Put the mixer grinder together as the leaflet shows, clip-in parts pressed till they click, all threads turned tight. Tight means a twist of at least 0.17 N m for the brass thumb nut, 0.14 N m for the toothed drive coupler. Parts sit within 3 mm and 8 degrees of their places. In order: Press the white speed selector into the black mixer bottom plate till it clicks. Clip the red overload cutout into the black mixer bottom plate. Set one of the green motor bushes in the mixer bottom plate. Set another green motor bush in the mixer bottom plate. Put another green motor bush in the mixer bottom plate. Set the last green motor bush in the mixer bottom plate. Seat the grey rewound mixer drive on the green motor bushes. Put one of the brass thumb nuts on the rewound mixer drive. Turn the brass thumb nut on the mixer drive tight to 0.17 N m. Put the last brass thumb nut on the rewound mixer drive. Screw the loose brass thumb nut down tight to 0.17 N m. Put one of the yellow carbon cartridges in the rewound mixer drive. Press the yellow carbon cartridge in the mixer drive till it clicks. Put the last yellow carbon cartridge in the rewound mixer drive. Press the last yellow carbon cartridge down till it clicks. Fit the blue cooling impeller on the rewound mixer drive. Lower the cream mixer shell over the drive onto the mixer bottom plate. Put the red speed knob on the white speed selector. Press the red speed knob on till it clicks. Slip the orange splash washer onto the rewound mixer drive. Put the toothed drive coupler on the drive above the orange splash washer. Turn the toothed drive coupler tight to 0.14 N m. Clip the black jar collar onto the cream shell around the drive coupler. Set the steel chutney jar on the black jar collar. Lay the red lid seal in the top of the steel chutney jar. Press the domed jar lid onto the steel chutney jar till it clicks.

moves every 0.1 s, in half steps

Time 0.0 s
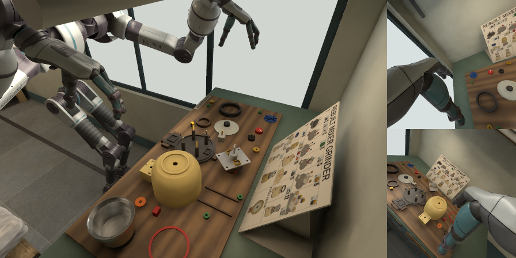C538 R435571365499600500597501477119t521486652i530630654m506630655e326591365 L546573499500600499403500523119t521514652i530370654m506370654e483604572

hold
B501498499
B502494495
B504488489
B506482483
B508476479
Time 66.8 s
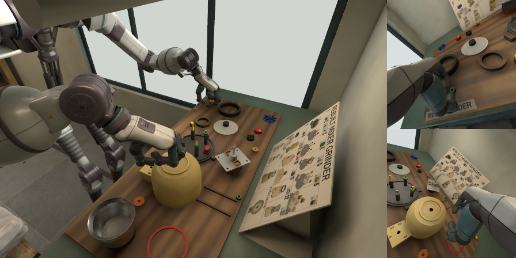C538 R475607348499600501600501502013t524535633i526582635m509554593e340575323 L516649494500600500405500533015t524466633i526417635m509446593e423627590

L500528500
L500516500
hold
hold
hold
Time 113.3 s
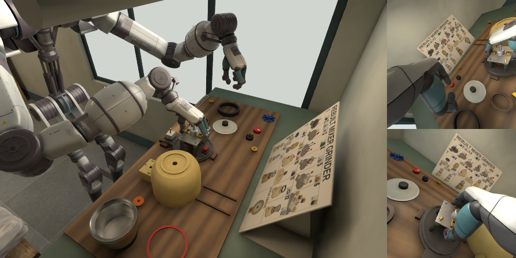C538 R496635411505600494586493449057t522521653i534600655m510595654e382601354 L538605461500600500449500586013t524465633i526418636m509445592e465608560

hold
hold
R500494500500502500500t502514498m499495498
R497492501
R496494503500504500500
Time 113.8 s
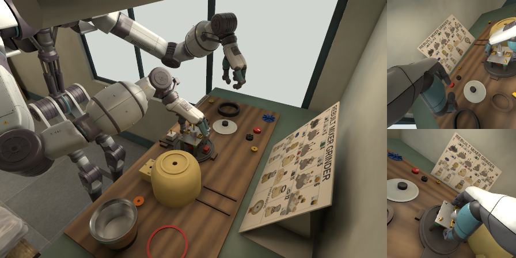C538 R496636411505600494585492448057t522520653i533600655m509595654e382601355 L538605461500600500449500586013t524465633i526418636m509445592e465608560

hold
hold
R499492502500502500500
R497492501500504500500
R497494501
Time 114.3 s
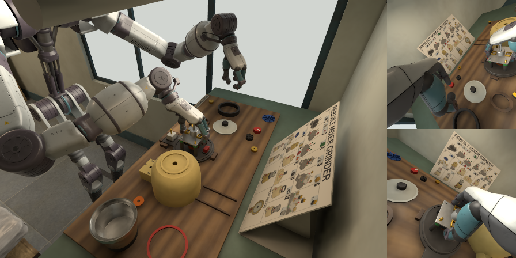C538 R496636411506600494584492446057t522521653i533600655m509595654e383602355 L539605461500600500449500586013t524465633i526418636m509445592e465608560

R496494503
hold
hold
hold
R499500502500500500500t502509499i499494500m500495499
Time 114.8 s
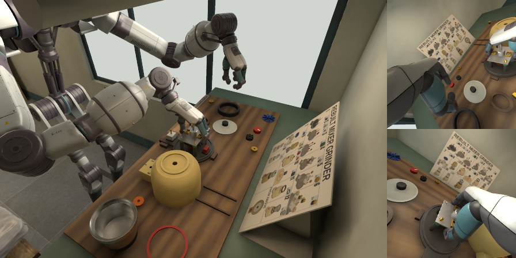C538 R496636411506600494584492446057t521521653i533600655m509596654e382602355 L538605461500600500449500586013t524465633i526418636m509445592e465608560

Rt501503500i500498500m500498500
Rt500499500i500501500m500501500
hold
R499500502499500502500m500501500
Rt500499500i500501500m500501500e505494496
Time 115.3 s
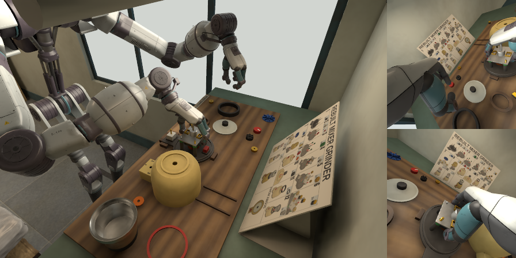C538 R496636412506600494584492446061t521519653i533603654m509598654e382602355 L538605461500600500449500586013t524465633i526418636m509445592e465608560

Rt500498500i500502500m500503500
Rt500492500i500506500m500508500
Rt500488500i500510500m500511500
Rt500487500i500512500m500512500
Rt500488500i500510500m500511500
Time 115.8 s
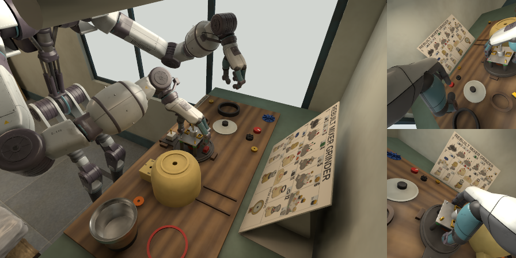C538 R496636412505600494584492446087t521506653i534615655m509611654e383601355 L538605461500600500449500586013t524465633i526418636m509445592e465608560

Rt500490500i500507500m500509500
Ri500503500
Ri500501500
R500496500i500498500
R500478500
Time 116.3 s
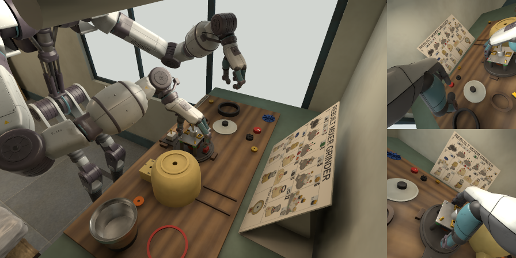C538 R496636412505600494584492446100t521498653i534619655m509618654e383601355 L538605461500600500449500586013t524465633i526418636m509445592e465608560

R500458500
R500448500
R500454500
R500472500
R500488500
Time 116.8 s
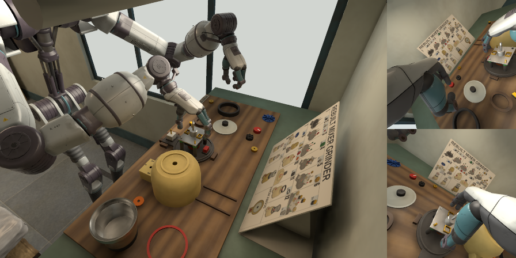C538 R496626412506600494584492446100t521498653i534618655m509618654e385598354 L538605461500600500449500586013t524465633i526418636m509445592e465608560

R500500500
hold
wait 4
R502502501
hold
hold
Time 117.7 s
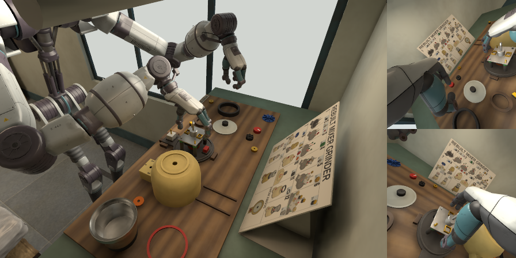C538 R496626412505600494584492446100t521498653i534618655m509618654e385598354 L538605461500600500449500586013t524465633i526418636m509445592e465608560

hold
R500476500t500504500i500499500m500498500e506484494
R503452499t500507500i500495500m500494500e514474492
R517428498500496500500t500510500i500492500m500491500e524462493
R538428498502490501500t500511500i500490500m500490500e535460499
R568434497503484502500t500511500i500489500m500489500e546456507
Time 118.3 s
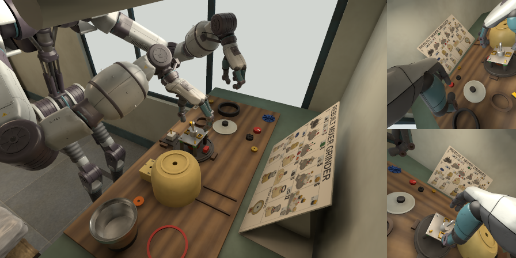C538 R499615412505600494586492449082t521507653i533610655m509609654e390592353 L538605461500600500449500586013t524465633i526418636m509445592e465608560

R594450495503478502500t500511500i500489500m500489500e553456516
R610472495503474504500t500511500i500489500m500489500e554460523
R616488494503470504500t500510500i500489500m500489500e552464529
R619500493503466502500t500509500i500489500m500489500e552468534
R619508493504466500500t500507500i500495500m500495500e552472538
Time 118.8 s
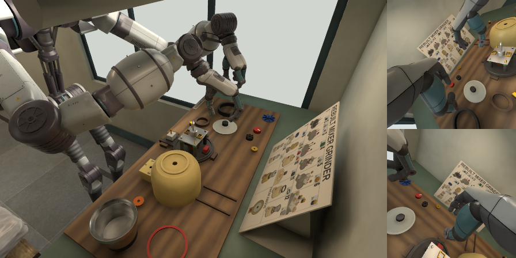C538 R526608411502600498595498470048t521523653i533592655m509591654e404582360 L538605461500600500449500586013t524465633i526418636m509445592e465607560

R616520494504466500500t500501500i500495500m500496500e554476546
R611536493502468501500t500502500e554480555
R601554495502472501500t500499500i500499500m500499500e551486561
R587570496502476501500t501506499i500497499m500497499
R562578496501482498500t500501500i501500500m500500501
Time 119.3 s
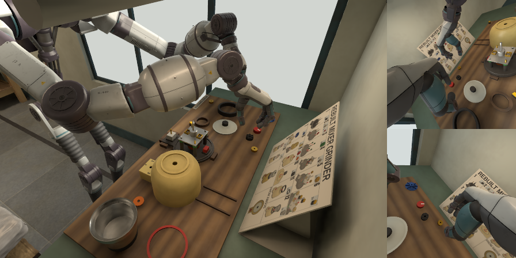C538 R552618410498600500600502496040t521527653i533587654m509587654e418576374 L538605461500600500449500586013t524465633i526418636m509445592e465608560

R539576496499486497500t500503500i500498500m500499500
R515566497t500508499i499496499m500496499
R505548498t500500501i500501500m500501500
R500528500
R500514500t500495501
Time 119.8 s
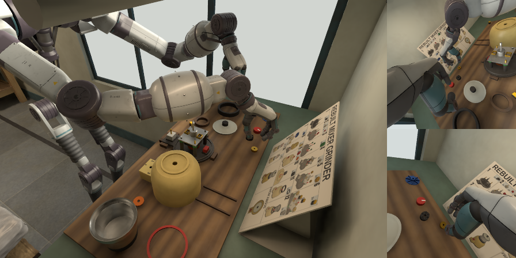C538 R557632409499600500600501502036t521530653i534587654m509587654e420580381 L538605461500600500449500586013t524465633i526418636m509445592e465608560

Rm500501500
hold
hold
R500532500
R500562500
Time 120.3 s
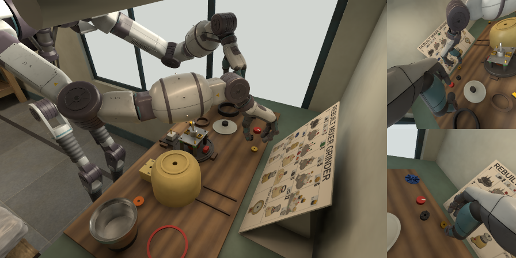C538 R557636409499600500600501502039t521528653i534588654m509588654e420581381 L538605461500600500449500586013t524465633i526418636m509445592e465607560

R498576499
R500560500e497518510
R501540498
R498530499
R498516499
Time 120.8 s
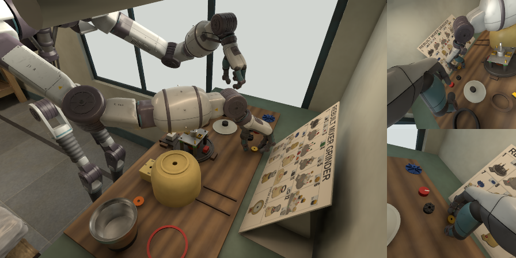C538 R557648409499600500600501502039t521528653i534588654m509588654e419586384 L538605461500600500449500586013t524465633i526418636m509445592e465608560

hold
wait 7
R500504500i499500500
R500502500
hold
hold
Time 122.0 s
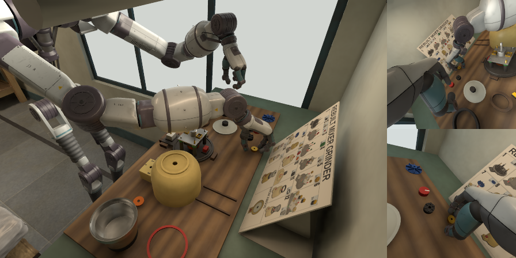C538 R557648409499600500600501502039t521528653i533588654m509588654e419586385 L538605461500600500449500586013t524465633i526418636m509445592e465608560

Rt500502500i500499500m500499500
Rt500505500i501496500m500495500
hold
Rt500506500i500496500m500495500
Rt500506500i500496500m500495500
Ri500496500m500495500
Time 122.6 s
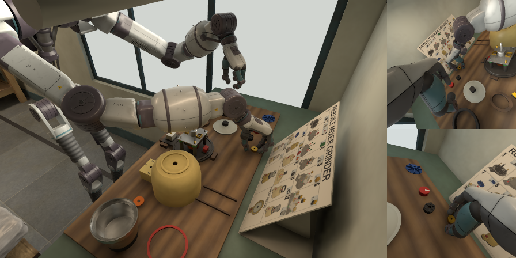C538 R556648409499600500600501502029t521532654i534582654m509580654e419586384 L538605461500600500449500586013t524465633i526418636m509445592e465608560

Rt500507499i500495500m500495500
Rt500507499i500495500m500495500
Rt500507499i500495500m500495500
Rt500506500i500495500m500495500
Rt500501500i500495500m500495500
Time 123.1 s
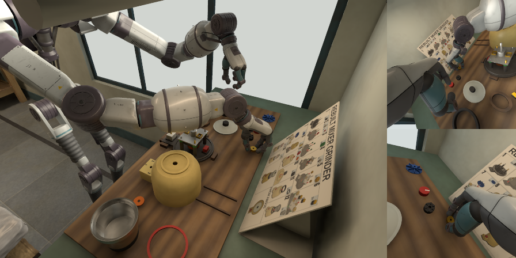C538 R557647409499600500600501502018t521537654i534575655m509574655e419586384 L538605461500600500449500586013t524465633i526418636m509445592e465608560

Rt500503499i500499499m500499499
Rt501509497i499497499m500497498
Rt501515496i499496498m500495497
R500500500t502516495i499494498
R500484500t501515496i499493498m499494497
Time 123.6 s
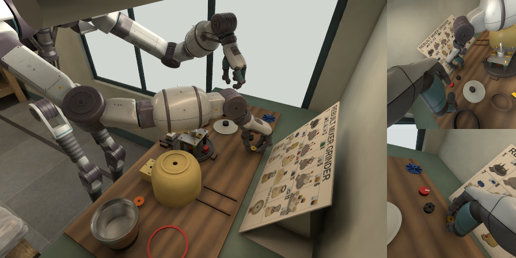C538 R557648409499600500600501502015t522539653i534575654m509573654e419586384 L538605461500600500449500586013t524465633i526418636m509445592e465608560

R500460500
R502430501t501513497
R500412500m500494498
R502394501e508454477
R496384503500496500500e507450472
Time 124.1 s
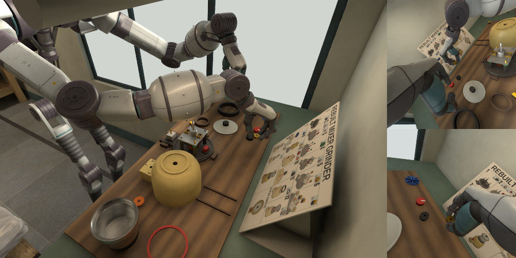C538 R557628409500600500600500502014t521539653i534575655m509573654e420580380 L538605461500600500449500586013t524465633i526418636m509445592e465608560

R474386506500486500500e493458459
R446402511502472501500e474478444
R412438517502460501500e451502431
R389474523501450503500e437524428
R376496525501442503500e431532431
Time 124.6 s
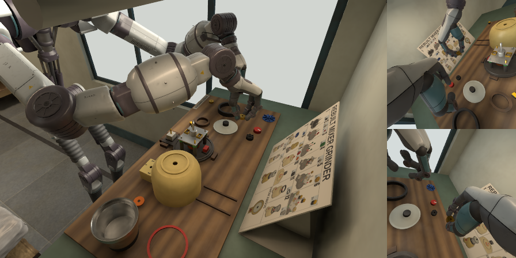C538 R538610413500600499595500532014t521539653i534575655m509573654e412576366 L538605461500600500449500586013t524465633i526418636m509445592e465607560

R375498526503436504500e433528440
R374502528503434504500e438524447
R376502529503436504500e444520457
R377506527503440504500e446522461
R382506526503448504500e450520467
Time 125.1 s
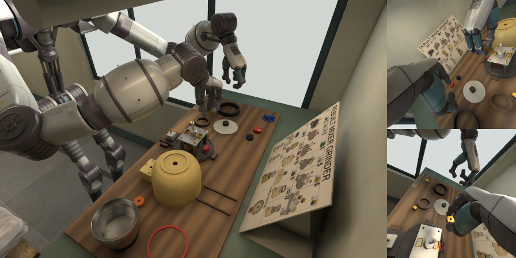C538 R507610420501600499565500576014t521539653i534575655m509573654e396582352 L538605461500600500449500586013t524465633i526418636m509445592e465608560

R401530521503458504500
R427548516503468504500
R460558510502480505500
R485550506
R499530502501498503500
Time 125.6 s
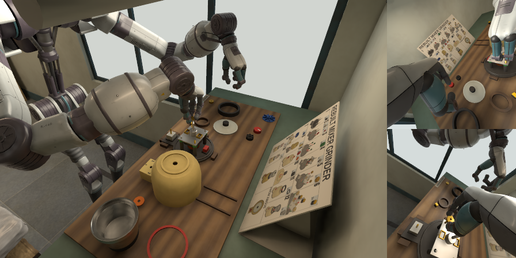C538 R494620423499600500550501587014t521539653i534575655m509573654e388589349 L538605461500600500449500586013t524465633i526418636m509445592e465608560

R500514500i498492497
hold
R500502500
hold
hold
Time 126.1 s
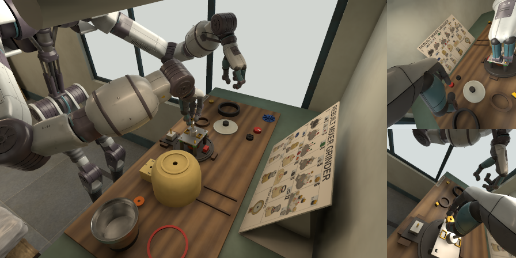C538 R494622423498600500549501587015t521539653i534575654m509573654e387590350 L538605461500600500449500586013t524465633i526418636m509445592e465608560

hold
R501502503
R500506504498500499500
R501512503
R500512500
R500514500
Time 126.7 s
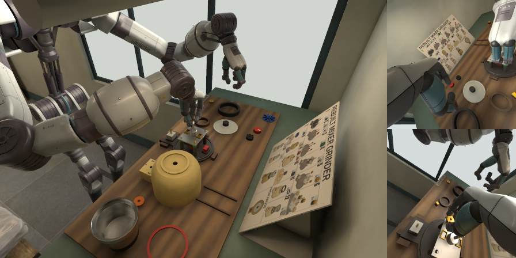C538 R495623423499600499549501587015t521539653i534575654m509573654e387591350 L538605461500600500449500586013t524465633i526418636m509445592e465608560

R500512500
hold
R500502500
hold
hold
R500504500
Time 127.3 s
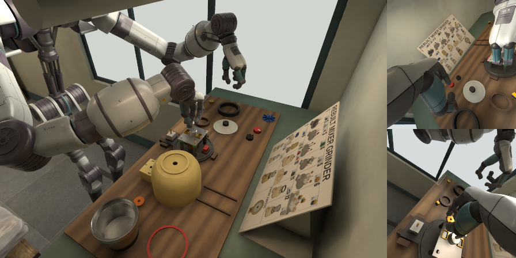C538 R495625423499600499549501587015t521539653i534575654m509573654e387591351 L538605461500600500449500586013t524465633i526418636m509445592e465608560

R500508500
R500510500
R500510500
hold
hold
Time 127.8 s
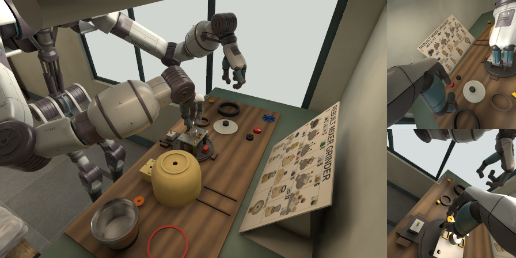C538 R495627423499600500549501587014t521539653i534575654m509572654e387592351 L538605461500600500449500586013t524465633i526418636m509445592e465608560

hold
R500502500500536500500e476532505
R498502499500574500500e459550504
R498502499501598498500
R498502499498600499500
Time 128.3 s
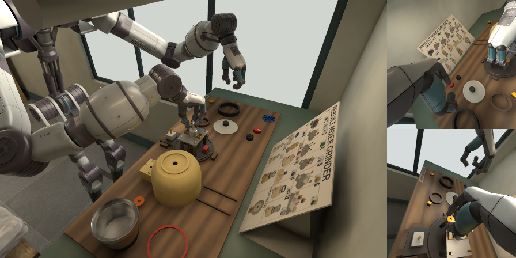C538 R495627423498600500585501553014t521539653i534575654m509572654e381599352 L538605461500600500449500586013t524465633i526418636m509445592e465608560

R497502501498600499500
R497502501498602499500
R499502502499604497500
R499502502498602499500
R499502502498572499500
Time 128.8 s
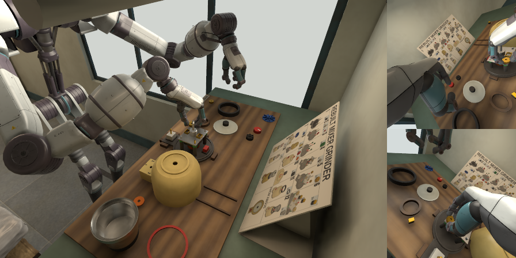C538 R494627423499600502596501470014t521539653i534575654m509572654e382610361 L538605461500600500449500586013t524465633i526418636m509445592e465608560

R499502502497534501500
hold
R500502500
R500502500498500499500
hold
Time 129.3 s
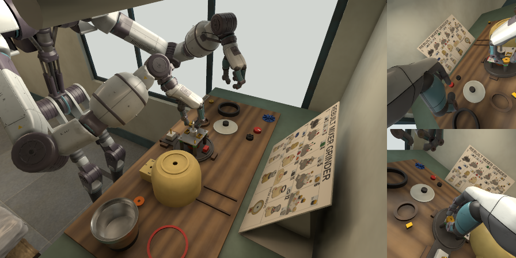C538 R494627423500600501593500463014t521539653i534575654m509572654e384611365 L538605461500600500449500586013t524465633i526418636m509445592e465608560

hold
Rt501508498i499495499m500497499
Rt500501500i500499500m500499500
Rt500499500i500501500m500501500
hold
Rt500499500i500501500m500501500
Ri500501500m500501500
Rt500496500i500504500m500505500
Rt501495500i499506500m500509500
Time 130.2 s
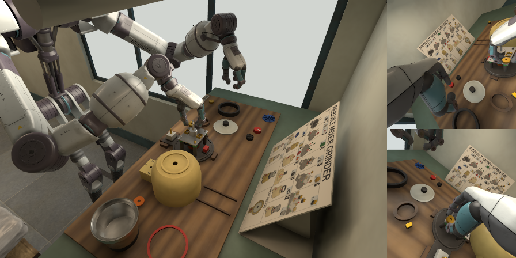C538 R494627423500600500593500463023t520535653i534579654m509577654e384611365 L538605461500600500449500586013t524465633i526418636m509445592e465608560

Rt501497500
Rt501500500i500502500m500504500
R500494500
R500480504i500499500m500499500
R500472504
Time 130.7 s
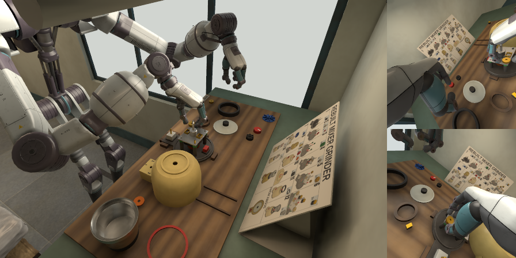C538 R494624424500600500593500463028t521534653i534582654m509582654e385611365 L538605461500600500449500586013t524465633i526418636m509445592e465608560

R500480504
hold
hold
hold
R500498500499464502500t500501500i500499500
R500496500499426502500t500505500i500496500m500496500
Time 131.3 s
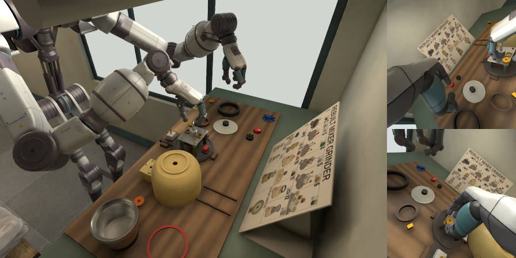C538 R494623425499600500596501470027t521534653i533581655m509582654e385609364 L538605461500600500449500586013t524465633i526418636m509445592e465608560

R500494496500404500500t500508500i500493500m500493500e466456433
R500496496503402499500t500507500i500493500m500490500
R500498496503404499500t500505500i500495500m500495500
R502500497504404500500t500505500i500495500m500496500
R504500497504404500500t500503499i500498500m500499500
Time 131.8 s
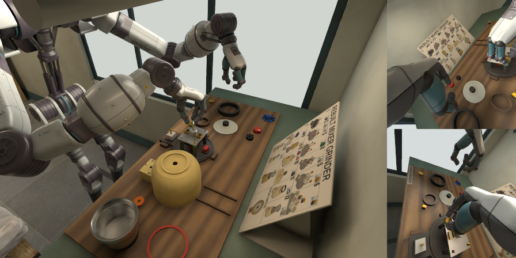C538 R494623424499600498590501543011t521542653i534574655m509573654e381599351 L538605461500600500449500586013t524465633i526418636m509445592e465608560

R504498497503402502500t500501500
R503500499502402501500t500502499i500499499m500499499
R503502499502408501500t500507498i499496499m500497499
R503510499502440501500t500501500i500499500m500499500
R502516501502480501500t500504499i500498500m500498500
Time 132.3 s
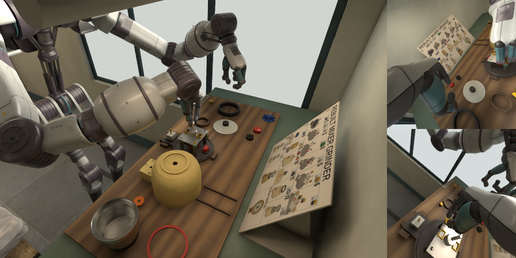C538 R495623424500600499529501596001t522549652i533569654m509570654e391592354 L538605461500600500449500586013t524465633i526418636m509445592e465608560

R498514499502534501500t501507498i500497499m500496499
R497510498500574500500t500497501i500501501m500502502
R497510498500594500500m500503502e441540483
R496510500500598500500m500504503e448562510
R497510501500600500500t500497501m501504503e461566524
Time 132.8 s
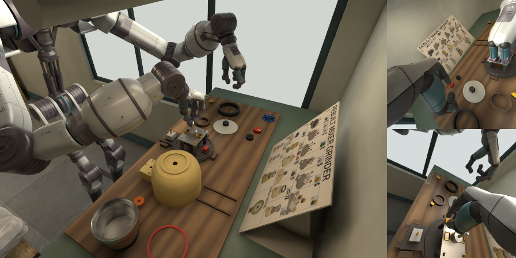C538 R495624424500600500575500566003t521546653i533570655m509569653e382599353 L538605461500600500449500586013t524465633i526418636m509445592e465608560

R497510501500602500500m501504503e476558530
R496512503500602500500m501505503
R496512503500602500500
R498512503499602502500
R500512504499598502500m500504503
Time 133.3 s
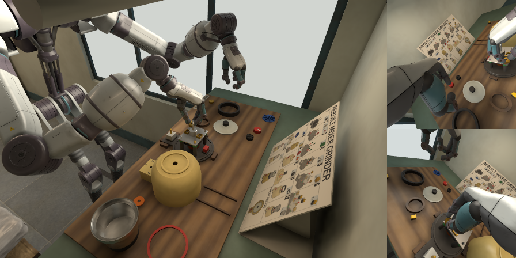C538 R494624424500600501599500485006t521544654i533570655m509571654e382611363 L538605461500600500449500586013t524465633i526418636m509445592e465608560

R500502504499566502500t500501500
R498494503499526502500
R500494500499472502500e491484475
R499496497500430500500
R498498495500406500500
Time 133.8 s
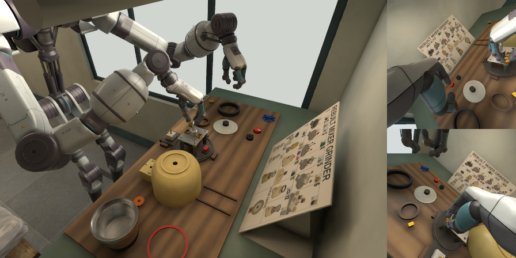C538 R494623425499600499598501478007t521545654i533570655m509574657e384611365 L538605461500600500449500586013t524465633i526418636m509445592e465608560

R498498495502398501500m500498499
R502498497503398499500m500497498
R504498497504398500500m500497498
R504500497504400500500
R504498497504400500500
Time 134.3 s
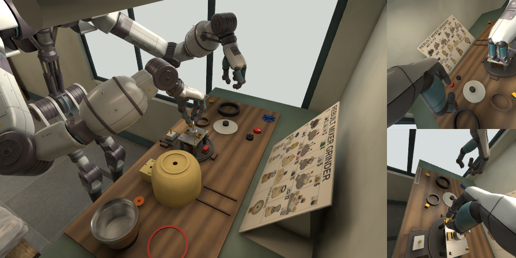C538 R494622424499600499579501561005t521545654i533570655m509571655e382601354 L538605461500600500449500586013t524465633i526418636m509445592e465608560

R502500497502400501500
R503502499502402501500
R502508501502432501500
R502518501502474501500
R498516499501530503500
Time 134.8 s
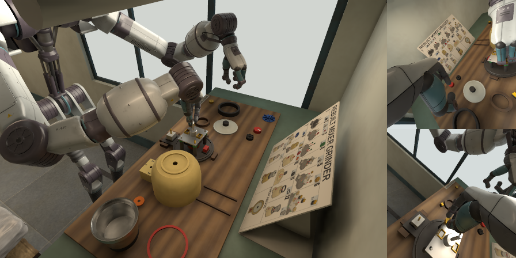C538 R495624424500600500528500596005t521545654i533570655m509570654e391595357 L539605461500600500449500586013t524465633i526418636m509445592e465607560

R497512496499572502500
R497510496500594500500
R497512498500598500500
R496512500500598500500m500501502
R496512500500600500500
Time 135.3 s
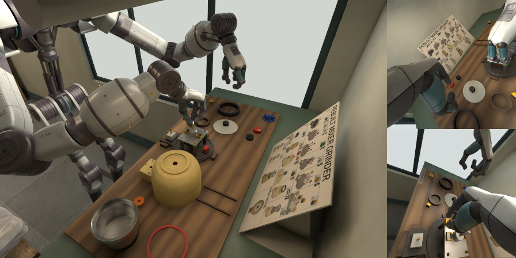C538 R495624424499600500584501554005t521546653i533570655m509571654e381601353 L538605461500600500449500586013t524465633i526418636m509445592e465608560

R496512503500602500500
R496512503500602500500
R498512503499602502500
R497512505499600502500e542528560
R497512505499572502500m500501502e534512542
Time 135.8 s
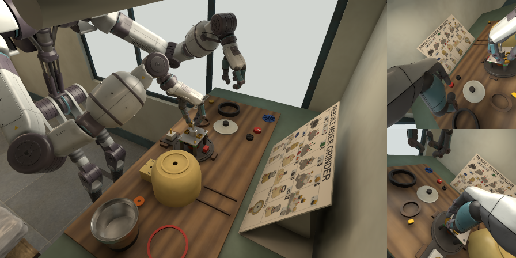C538 R494623424500600501596500470005t521546653i533570655m509571654e384611365 L538605461500600500449500586013t524465633i526418636m509445592e465608560

hold
R498512503499508502500
hold
hold
R498502503
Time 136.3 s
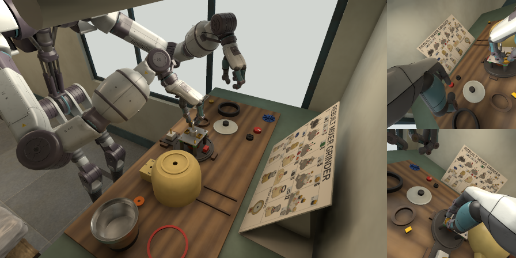C538 R494623424501600500590499457005t521546653i533570655m509571655e387611367 L538605461500600500449500586013t524465633i526418636m509445592e465608560

R499494502501494503500
R499492502502462501500
R499494497502426501500
R498498495502404501500m500499499e459460429
R498498495503398499500
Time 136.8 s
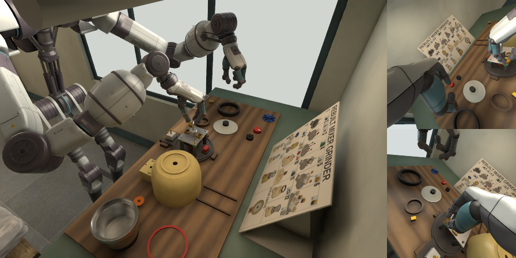C538 R494622424499600499600501497005t521546653i533570655m509571656e383606359 L538605461500600500449500586013t524465633i526418636m509445592e465608560

R500498496503398499500
R504500497504400500500
R504500497504402500500
R503498499504402500500
R503500499502402501500
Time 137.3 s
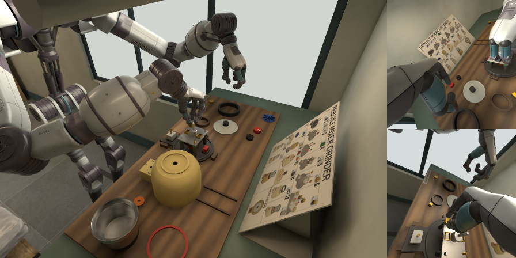C538 R494622424500600499567501574005t521546653i533570655m509571655e383596351 L538605461500600500449500586013t524465633i526418636m509445592e465608560

R503502499502404501500
R503510499502434501500
R502516501502474501500
R500514500501528503500
R498510499499572502500
